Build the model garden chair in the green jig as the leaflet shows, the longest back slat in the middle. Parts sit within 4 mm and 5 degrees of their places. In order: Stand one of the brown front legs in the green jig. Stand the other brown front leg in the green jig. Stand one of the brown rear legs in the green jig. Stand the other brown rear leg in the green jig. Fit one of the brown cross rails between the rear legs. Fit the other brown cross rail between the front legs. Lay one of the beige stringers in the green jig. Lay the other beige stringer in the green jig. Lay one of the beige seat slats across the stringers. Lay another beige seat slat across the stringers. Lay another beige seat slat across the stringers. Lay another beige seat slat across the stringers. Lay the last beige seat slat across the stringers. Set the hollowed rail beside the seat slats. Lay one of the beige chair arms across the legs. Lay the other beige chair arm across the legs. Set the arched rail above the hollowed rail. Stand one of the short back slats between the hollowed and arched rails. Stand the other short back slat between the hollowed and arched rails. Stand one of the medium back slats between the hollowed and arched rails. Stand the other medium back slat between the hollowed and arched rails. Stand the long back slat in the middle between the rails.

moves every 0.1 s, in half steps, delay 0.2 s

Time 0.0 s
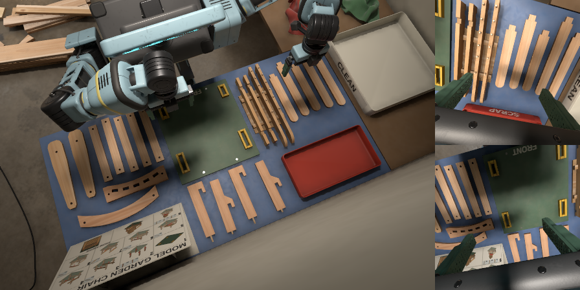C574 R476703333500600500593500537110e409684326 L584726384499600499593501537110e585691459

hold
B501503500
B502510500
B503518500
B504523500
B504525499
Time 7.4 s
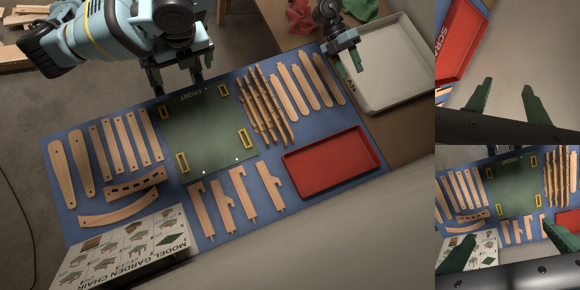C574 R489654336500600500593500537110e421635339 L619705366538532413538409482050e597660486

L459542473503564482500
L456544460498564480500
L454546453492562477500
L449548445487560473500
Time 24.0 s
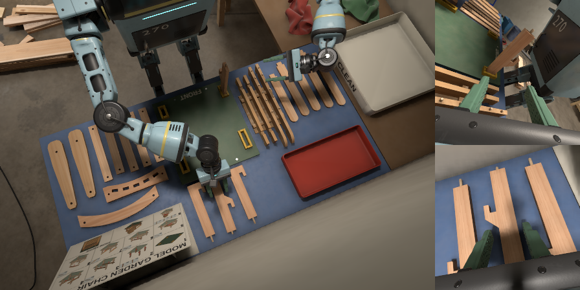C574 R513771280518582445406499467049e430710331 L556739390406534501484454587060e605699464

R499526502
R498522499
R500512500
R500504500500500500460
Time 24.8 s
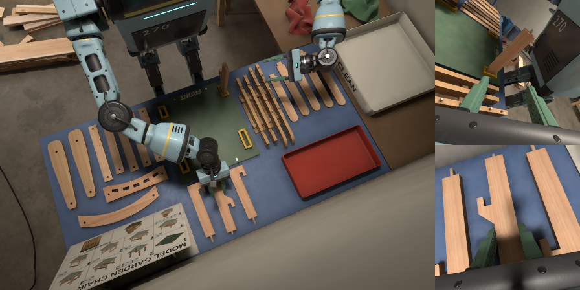C574 R513778280518582445406499467035e432714333 L556739390406534501484454587060e605699464

R498478499500500500490
R494454500503498499500 L496500498
R476432505506486496500 L484492487
R453424515512472492500 L466486471
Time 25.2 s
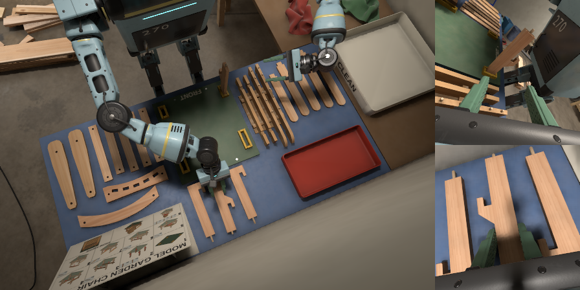C574 R512775280519582445406499467035e431713332 L556739390406534500484454587060e605699464

R435428527518458483500e366464469 L445476454498498499500
R427440541520446478500 L431470441496496498500
R426448558519440475500 L425468435493492497500
R430454575515438474500 L422466431488486497500e499512456
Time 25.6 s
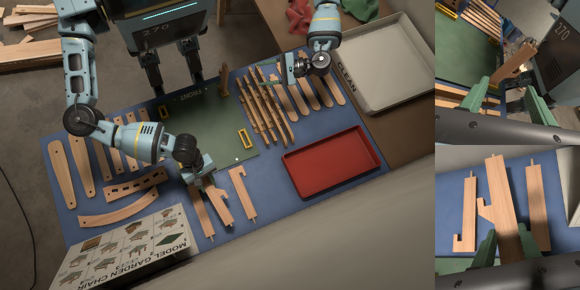C574 R502760285538584460417511445035e411706326 L547735383406534500483454587060e605702460

R436460586510440470500 L422466431486484497500
R442464595509442467500 L422466431487484495500
R447470602508444464500 L426466433491488496500
R455474605505446461500 L431470437
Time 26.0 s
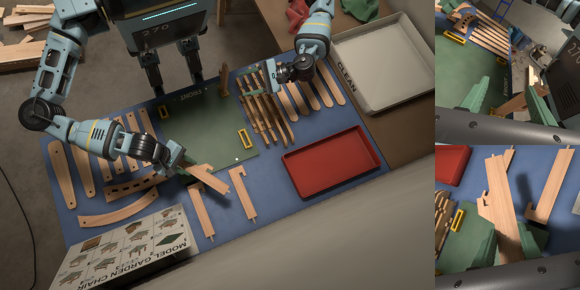C574 R487750302565575492453531417035e381704329 L530728368408537488474462589060e604705450

R461478610501448460500 L444478451
R469478613499450456500 L462484467498498499500
R483482616499456456500 L483490484
R497488613498464462500e481534531 L495496496
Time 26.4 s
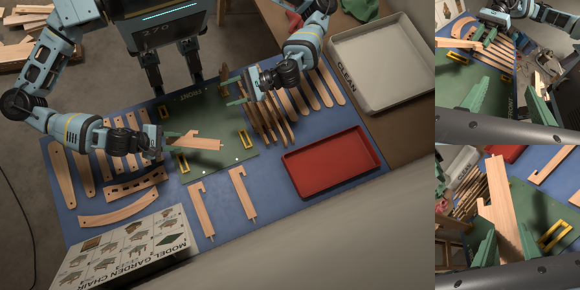C574 R478744325581554523499539408035e363708339 L516722356409537484470465589060e601709435

R510496591499476476500
R516500561501488487500
R510502532
R504500512
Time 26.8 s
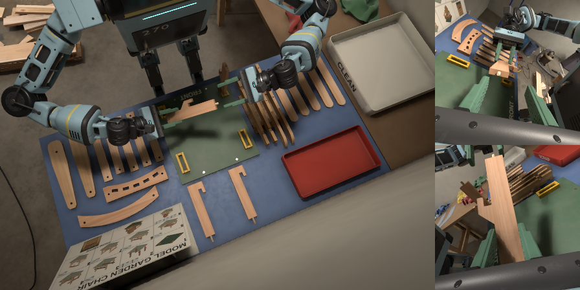C574 R478742347584535541529535411035e358715346 L514721355409537483469466589060e600709432

hold
R501500498
L498502499
L486508497502500501500
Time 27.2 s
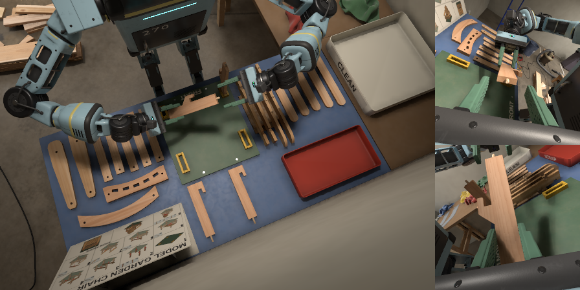C574 R479742350584534542530535411035e359717347 L514721355409537483469466589060e600709432

L473512493e495504485
L466514493501498503500e492506482
L466514493
L470514494
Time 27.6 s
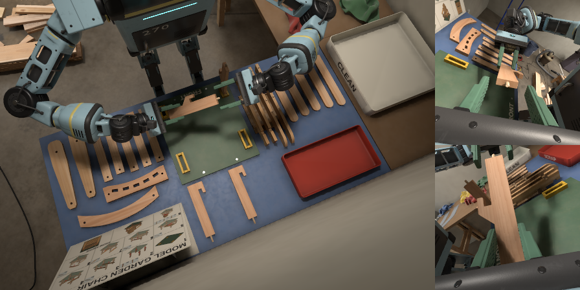C574 R479742349584534542530535411035e359717347 L510723354409537483469465588060e600709430

L474512496
L484508498
L494502500
hold
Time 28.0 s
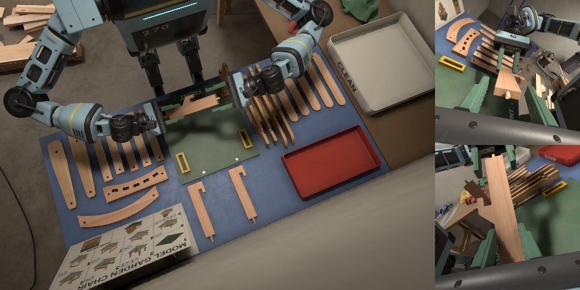C574 R479742349584534542530535411035e359717346 L504726353408536483469464588060e598712426

hold
L500500500500500500460
L500500500500500500460
L500500500500500500460
L500500500500500500460
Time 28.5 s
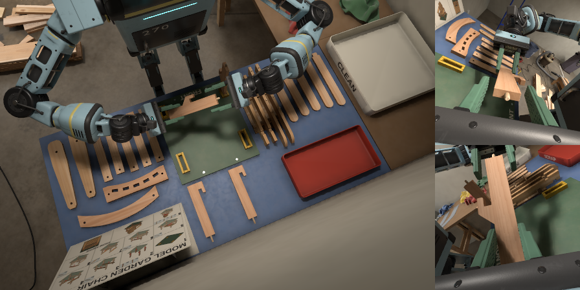C574 R479742349584534542530535411035e359717347 L504726353408536483469464588053e597712426

L500498500500500500490
L500498500500500500490
L500500500500502500490
hold
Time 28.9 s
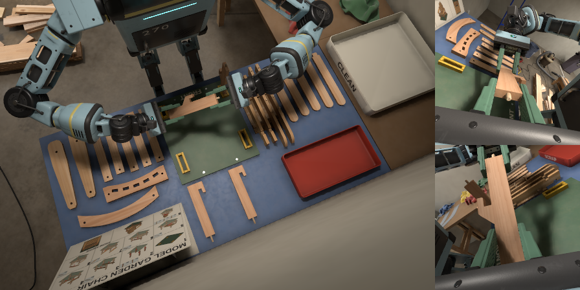C574 R479742350584534542531535411035e359717347 L504726353409537482469464588035e597712426

L499500502
R500500500500500500500 L499500502500500500500
hold
hold
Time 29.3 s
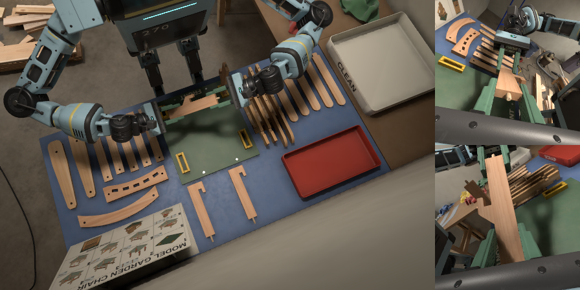C574 R479742350584534542531534411035e359717347 L504726353409537483469464588035e597712426

hold
R500500500500500500525
hold
hold
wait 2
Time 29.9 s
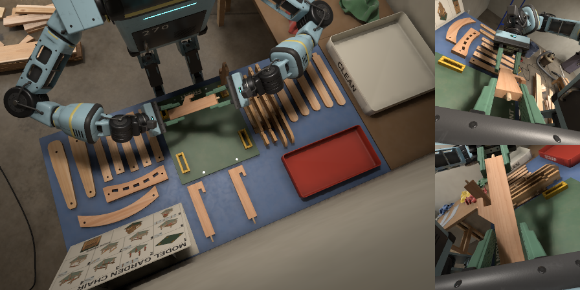C574 R479742350584534542531534411049e359717347 L504726353409537483469464588035e597712426

hold
R492492494
R478480485
R460472477495498496500 L488496502499500497500
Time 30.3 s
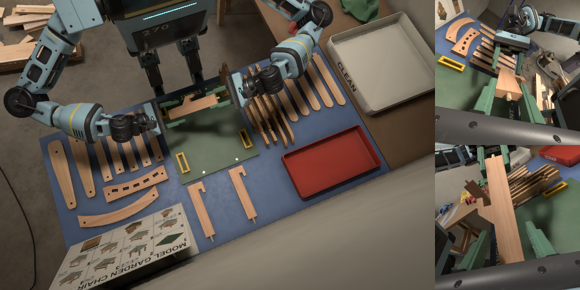C574 R479742350584534542531534411060e359717347 L504726353409537483469464588035e597712426

R440472473489492489500 L466492503499502493500
R419484475483486482500 L439488505500504478500
R403504484478484476500 L422486507500506457500
R406514496478484474500 L413486512499508444500
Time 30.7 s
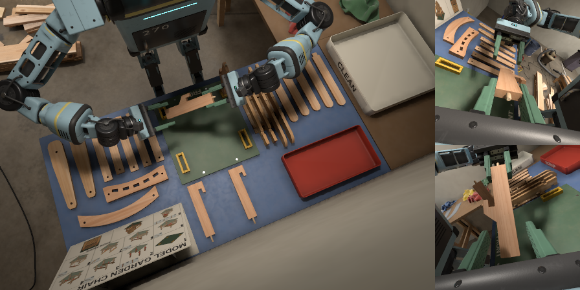C574 R468737344584532544536527411060e353713350 L499725353410541484468466589035e597711424

R428516503485488483500 L411488516502506438500
R455512503491494490500 L414488519502506436500e406382371
L418490520502506436500e378380381
L417496522502506438500e355392400
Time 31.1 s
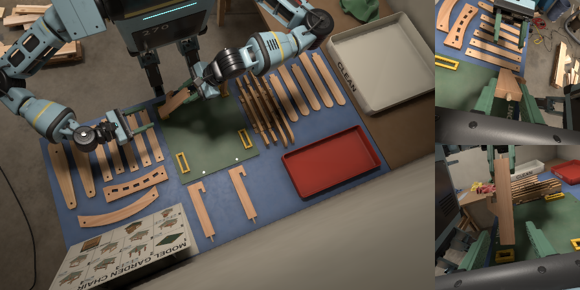C574 R451739344584526548547510412060e343708359 L482722356430571488463479590035e587693400

R500498500 L417504522503508441500e339410419
L431518519505506452500e356442445
L455530514502502473500
L477526508500502489500
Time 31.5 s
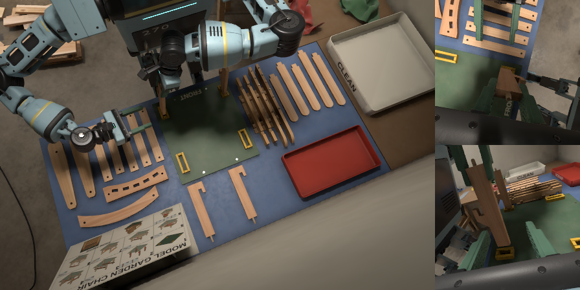C574 R449739344584525548548508413060e342707360 L462722361475597493462497593035e556669377

L492514503
hold
hold
hold
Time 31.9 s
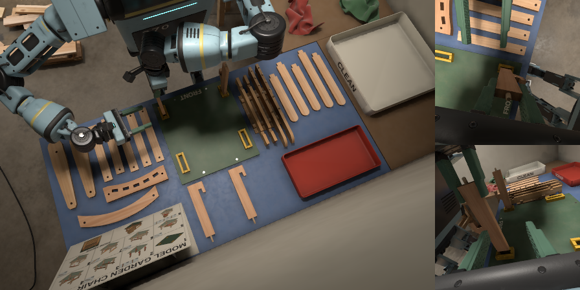C574 R449739344584525548548508412060e342707360 L457727363483598493463500593035e543667373

hold
L502510501502498501500
L502518501
L503520499
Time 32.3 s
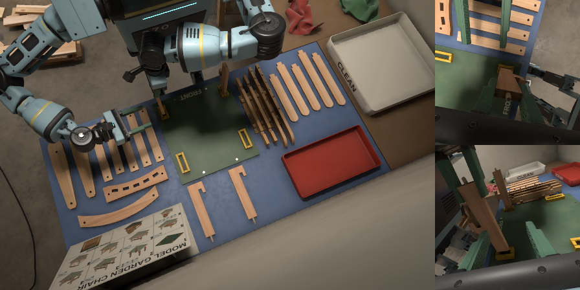C574 R449739344584525548548508412060e341707360 L457727363483598493463500593035e543667373

L503518499
L500512500
hold
hold
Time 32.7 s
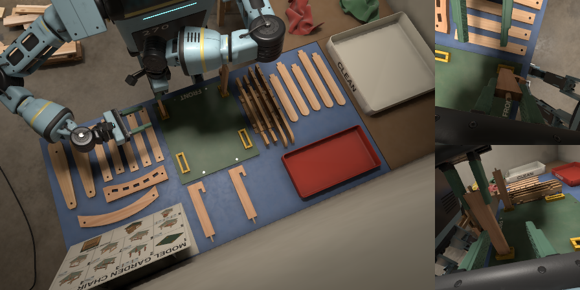C574 R449739344584525548548508412060e342707360 L457731363483598494462499593035e543669373

hold
L500504500
L500510500
L500512500
L500510500
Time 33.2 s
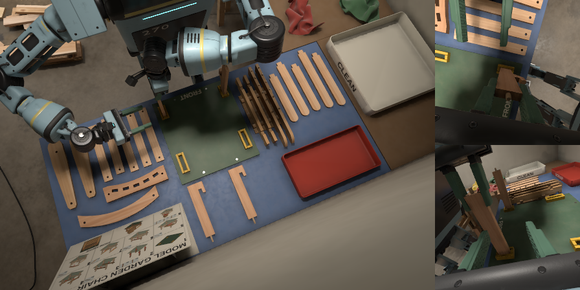C574 R449739344584525548548508412060e342707360 L457732363483598494462499593035e543670373

L500506500
L500502500500500500526
hold
hold
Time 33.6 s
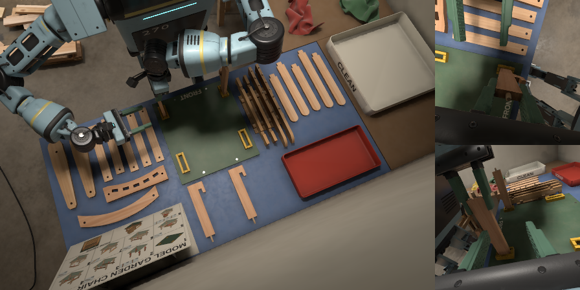C574 R449739344584525548548508412060e342707360 L457734363483598494462499593035e543671373

hold
hold
hold
hold
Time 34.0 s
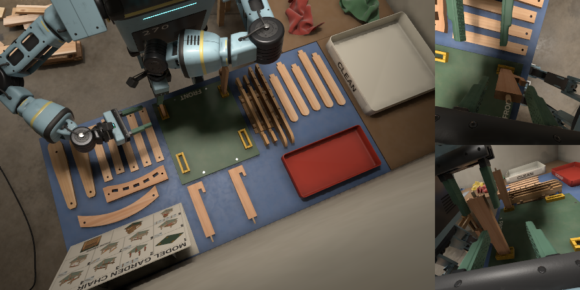C574 R449739344584525548548508412060e342707360 L457734363483598494462499593061e543671373

L504480502
L507458503
R500500500 L512448503500498500500
L518450499
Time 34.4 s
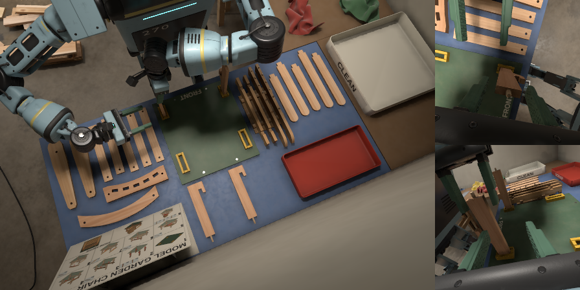C574 R449739344584525548548508412060e342707360 L458731363483598494462499593061e544670373

L531468482500496500500
L549494466496488500500
L564518450491474501500
L575534438488462502488
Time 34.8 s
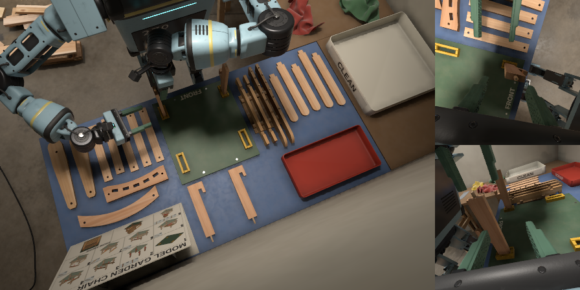C574 R449739344584525548548508412060e342707360 L463722361483598493460500591061e548665375

L577546432486454503500e554510522
L576550430483450504500e545512521
L575548427483448504500e539524516
L575548427485448505500e533532514
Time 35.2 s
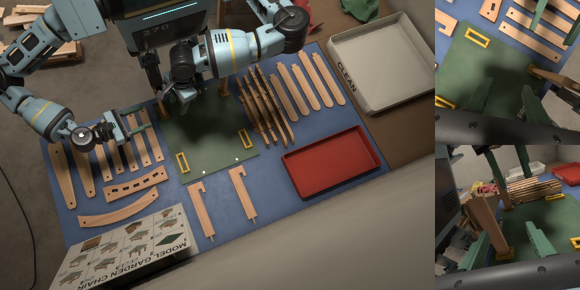C574 R449739344584525548548508412060e342707360 L479731347486597479434507575049e560668379

L574548425485448505500e526534511
L571542421484448507500e519530508
L571548421484448507500e512538503
L572544419484448507500e506538500
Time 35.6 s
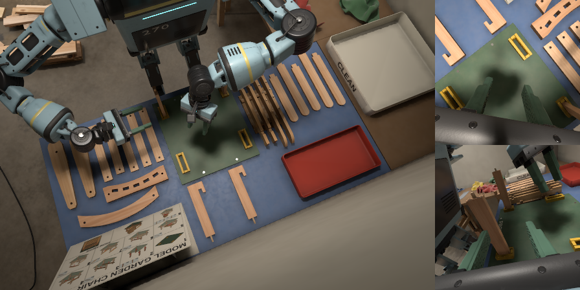C574 R449739344584525548548508412060e342707360 L496741330494593464410510542049e567674382

L571544421484448508500e500538500
L571546423484448507500
L571546423482448506500
L570550425482450506500
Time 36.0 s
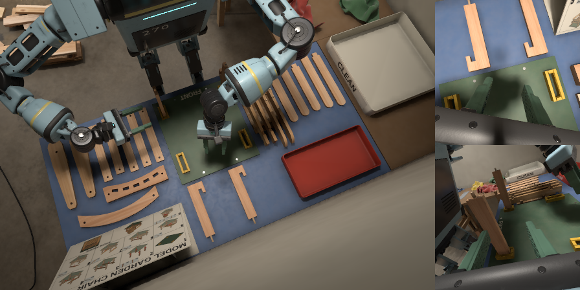C574 R449739344584525548548508412060e342707360 L512751312505588453400507502049e569682383

L569550427484458507500
L562550434488470504500
L546544452493484501500
L526536469496494500500e481520492
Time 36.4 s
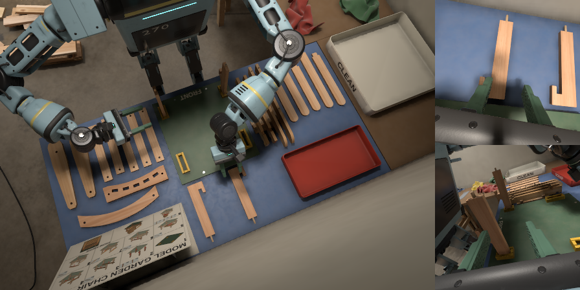C574 R449739344584525548548508412060e342707360 L527763296519583448406501467049e565693381

L511520485
hold
hold
hold
